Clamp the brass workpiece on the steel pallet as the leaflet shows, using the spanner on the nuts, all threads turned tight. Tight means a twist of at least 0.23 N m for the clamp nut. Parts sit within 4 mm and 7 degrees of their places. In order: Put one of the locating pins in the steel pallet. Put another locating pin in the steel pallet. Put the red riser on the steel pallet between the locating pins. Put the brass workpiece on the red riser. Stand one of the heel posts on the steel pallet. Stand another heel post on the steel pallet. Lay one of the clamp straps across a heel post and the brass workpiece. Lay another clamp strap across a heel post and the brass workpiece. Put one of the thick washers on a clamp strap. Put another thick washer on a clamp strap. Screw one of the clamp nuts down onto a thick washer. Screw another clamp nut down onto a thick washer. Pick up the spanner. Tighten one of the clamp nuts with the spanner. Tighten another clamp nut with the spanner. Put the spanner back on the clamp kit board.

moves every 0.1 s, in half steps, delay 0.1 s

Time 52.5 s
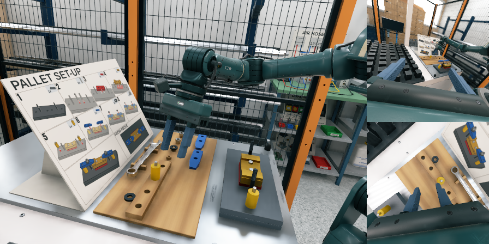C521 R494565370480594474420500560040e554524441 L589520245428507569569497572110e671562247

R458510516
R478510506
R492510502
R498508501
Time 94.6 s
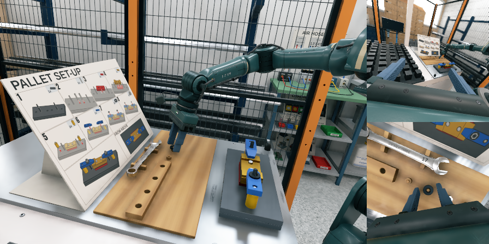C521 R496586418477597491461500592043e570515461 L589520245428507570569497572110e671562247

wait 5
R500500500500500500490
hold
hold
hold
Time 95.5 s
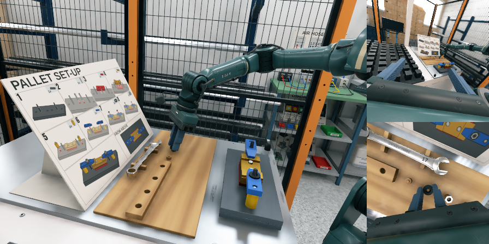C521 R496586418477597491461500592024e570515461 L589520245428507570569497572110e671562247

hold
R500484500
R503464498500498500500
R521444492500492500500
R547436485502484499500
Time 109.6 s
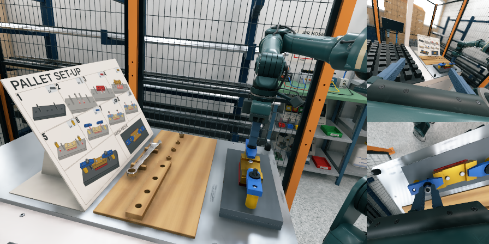C521 R552569400499600500449500414016e580499468 L589520245428507570569497572110e671562248

R501502497498618501500
R501502497498618501500
R501502497498618501500
R501502497498618501500
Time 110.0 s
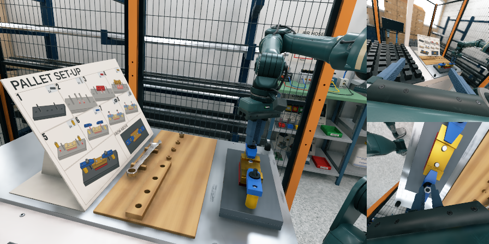C521 R553569400500600501404500471016e580499468 L589520245428507570569497572110e671562248

R501502497498618501500
R501502497498618501500
R501502497498618501500
R501502497498618501500
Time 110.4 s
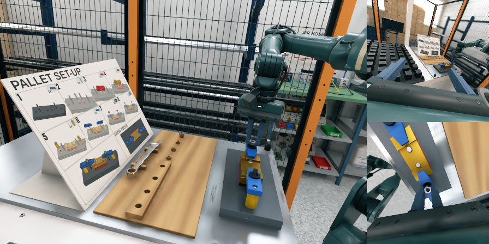C521 R553569400500600500422500562016e580499468 L589520245428507570569497572110e671562248

R501502497498618501500
R501502497498618501500
R501502497498618501500
R501502497498620501500
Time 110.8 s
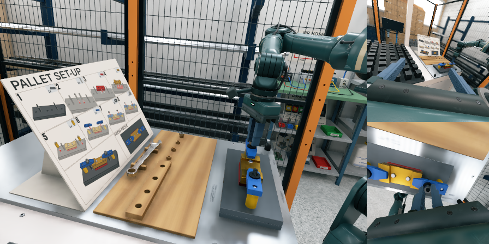C521 R553569400500600500485500599016e580498468 L589520245428507570569497572110e671562248

R501502497500618500500
R501502497500618500500
R501502497498618501500
R501502497498618501500
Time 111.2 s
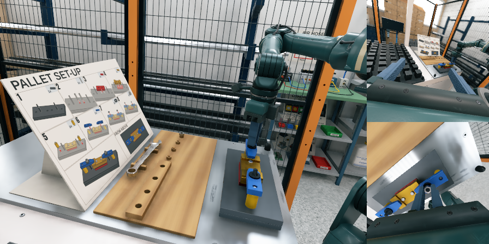C521 R553569400500600500574500568016e580498468 L589520245428507570569497572110e671562248

R501502497498610501500
R501500497500578500500
R501500497500540500510
R501500497498516501508
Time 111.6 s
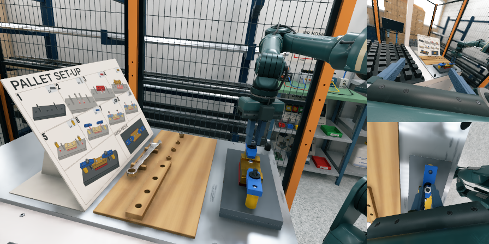C521 R553569400499600500599500511016e580499468 L589520245428507570569497572110e671562247

hold
hold
R500500500500492500500
R500500500502452499500
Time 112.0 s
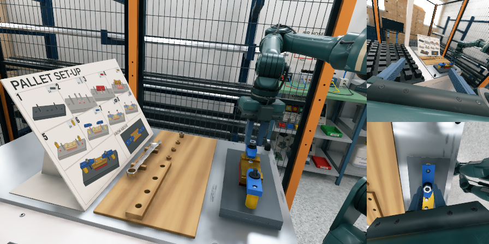C521 R553569399499600500600501504024e580498468 L589520245428507569569497572110e671562247

R500500500502410499500
R498500501500388500500
R498500501500384500500
R500500500500382500500
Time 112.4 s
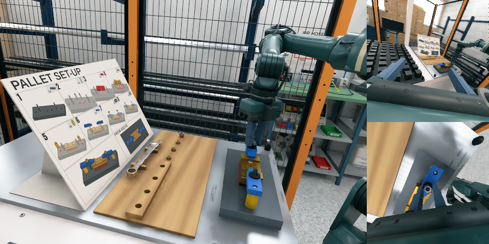C521 R553569399499600500583500556024e580498468 L589520245428507570569497572110e671562247

R500500500500382500500
R500500500500384500500
R500500500502384499500e498506501
R500498500502382499500
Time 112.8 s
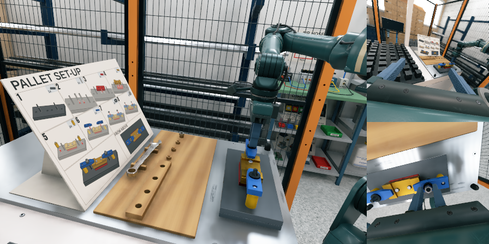C521 R553569400500600500502500600024e580498468 L589520245428507570569497572110e671562247

R500498500500382500500
R500500500500384500500
R500500500500382500500
R500500500500382500500
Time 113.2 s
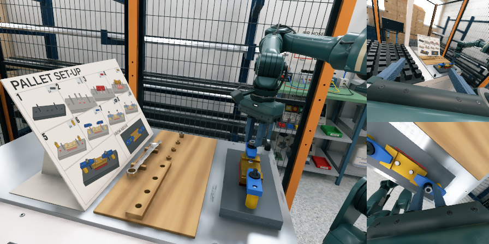C521 R553569400500600500425500566024e580498468 L589520245428507570569497572110e671562247

R500500500500382500500
R500500500500382500500
R500500500500382500500
R500500500500384500500
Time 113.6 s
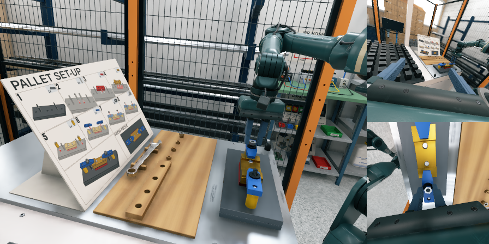C521 R553569400500600500400500497024e580498468 L589520245428507570569497572110e671562247

R500498500500384500500e501508502
R500498500500382500500
R500500500500382500500
R501500502502382499500
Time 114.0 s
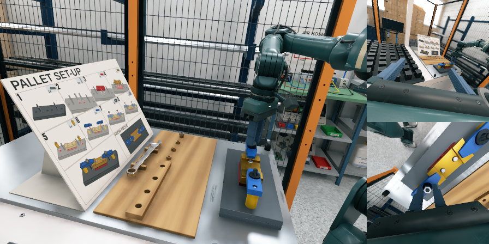C521 R553568399499600499437499422024e580499468 L589520245428507570569497572110e671562247

R500500500503384501500
R500500500500384500500
R500500500500388500500
R500500500500422500500
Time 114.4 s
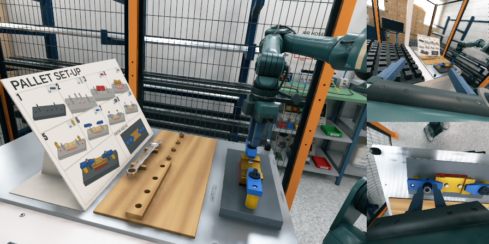C521 R553568400500600500518500402024e580499468 L589520245428507570569497572110e671562247

R502500499500460500488
hold
hold
R501500497500500500500
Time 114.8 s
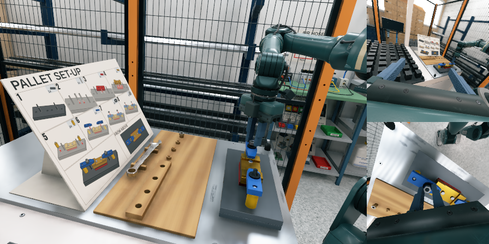C521 R553568400499600500553500415017e580498468 L589520245428507570569497572110e671562247

hold
R501500497500500500495
hold
hold
R501500497500548500500
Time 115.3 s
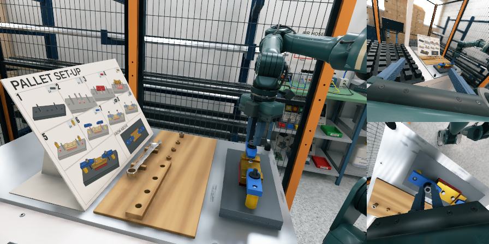C521 R553568400499600500554501416016e580498468 L589520245428507570569497572110e671562247

R501500497498596501500
R501500497498616501500
R501500497498618501500
R501500497497618499500
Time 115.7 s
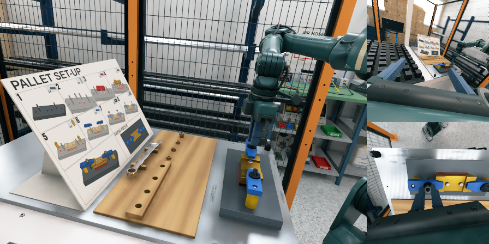C521 R553568400499600500491500400016e580498468 L589520245428507570569497572110e671562247

R501500497498618501500
R501500497498618501500
R501500497498618501500
R501500497498618501500
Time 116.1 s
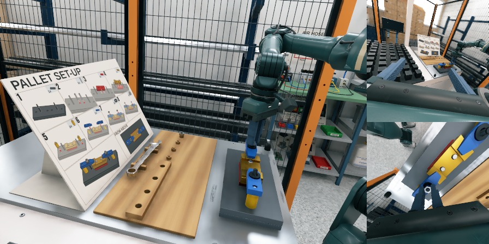C521 R553569400500600501418500442016e580499468 L589520245428507570569497572110e671562247

R501500497498618501500
R501500497498618501500
R501500497498616501500
R501500497498616501500
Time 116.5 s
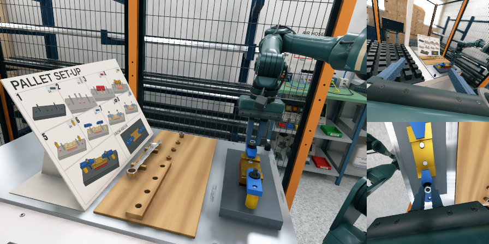C521 R553569400500600501403500525016e580499468 L589520245428507570569497572110e671562247

R501500497498616501500
R501500497498618501500
R501500497498618501500
R501500497498618501500
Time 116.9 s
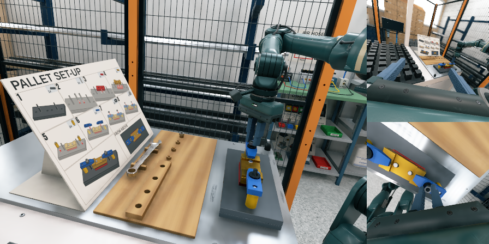C521 R553569400500600500456500590016e580498468 L589520245428507570569497572110e671562247

R501500497498616501500
R501500497498616501500
R501500497498616501500
R501500497498618501500
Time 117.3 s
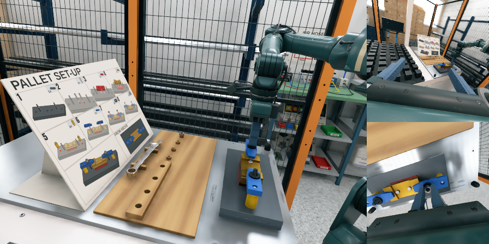C521 R553569400500600500539500592016e580498468 L589520245428507570569497572110e671562247

R501500497498618501500
R501500497498616501500
R501500497498610501500
R501500497498578501500
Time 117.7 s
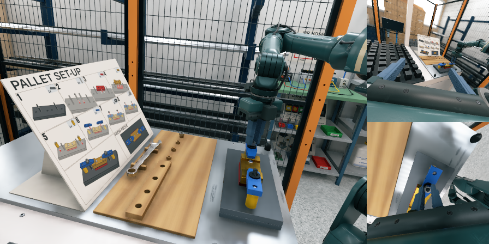C521 R553569400499600500598501522016e580498468 L589520245428507570569497572110e671562247

R501500497500540500510
R501500497500514500508
hold
hold
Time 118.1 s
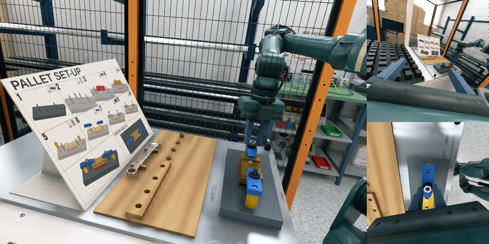C521 R553569399499600500600501504024e580499468 L589520245428507569569497572110e671562247

R500500500500492500500
R500500500500452500500
R500500500500410500500
R500500500500388500500
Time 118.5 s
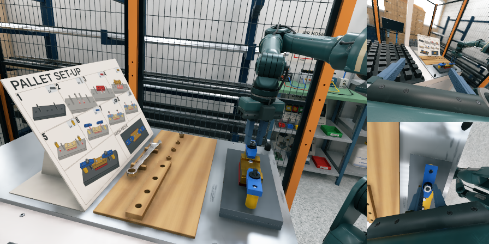C521 R553569399499600500596501527024e580499468 L589520245428507570569497572110e671562247

R500500500500382500500
R500500500502382499500e499506503
R500500500502384499500
R500500500500384500500
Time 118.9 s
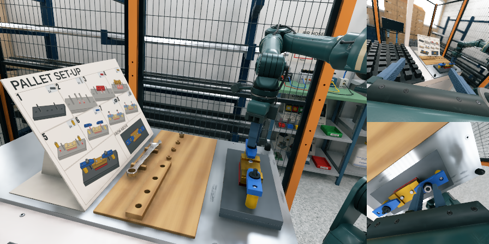C521 R553569399499600500543500590024e580498468 L589520245428507570569497572110e671562247

R500500500500382500500
R500500500500382500500
R500500500500384500500
R500500500500384500500
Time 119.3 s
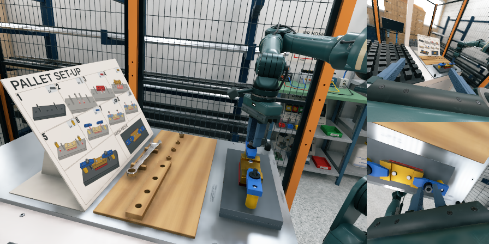C521 R553569400500600500459500591024e580498468 L589520245428507570569497572110e671562248

R500500500502382499500
R500500500502382499500
R500500500500382500500
R500500500500382500500
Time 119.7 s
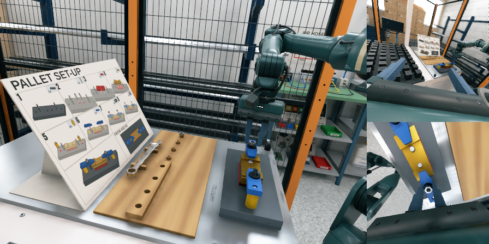C521 R553569399500600500404500529024e580499468 L589520245428507570569497572110e671562248

R500500500500384500500
R500500500500384500500
R500500500500382500500
R500500500500382500500
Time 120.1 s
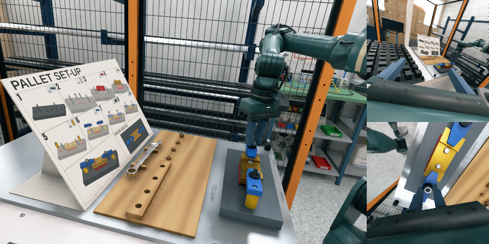C521 R553569399499600500422499437024e580498468 L589520245428507570569497572110e671562248

R500500500502384499500
R500500500502384499500
R500500500500384500500e501506502
R500500500500382500500
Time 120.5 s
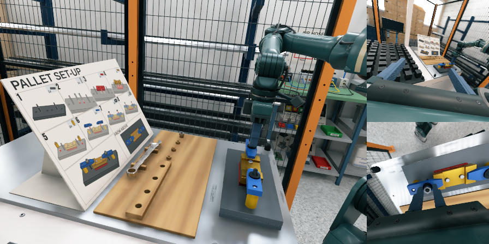C521 R553569400500600500486500401024e580498468 L589520245428507570569497572110e671562248

R500498500500390500500
R500500500500424500500
R498500501500460500488
R500500500500484500500
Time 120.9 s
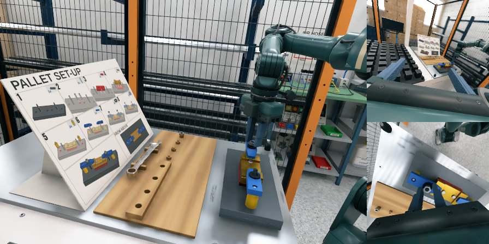C521 R553569399500600499550500413024e580498468 L589520245428507570569497572110e671562248

R500500500
hold
hold
R501500497500500500495
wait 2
R501500497500550500500
